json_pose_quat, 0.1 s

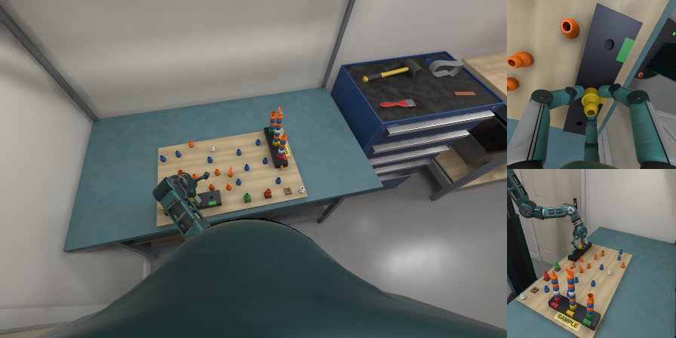R 448 229 61, -1 0 -100, -100 5 1, 27, tips 0 -22 151, 18 11 151, -19 11 151. Base. Camera 98 -4 869, 51 -3 -86, -5 -100 0
{"arm": {"position": [0.448, 0.229, 0.061], "rotation": [0.006, 0.687, -0.726, -0.002], "gripper": 0.027, "thumb": [0.000, -0.022, 0.151], "index": [0.018, 0.011, 0.151], "middle": [-0.019, 0.011, 0.151]}, "base": [0.000, 0.000, 0.000]}

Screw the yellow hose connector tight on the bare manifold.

{"arm": {"position": [0.449, 0.229, 0.060], "rotation": [0.000, 0.813, -0.582, -0.001], "gripper": 0.026, "thumb": [0.000, -0.020, 0.151], "index": [0.018, 0.010, 0.151], "middle": [-0.018, 0.011, 0.151]}}
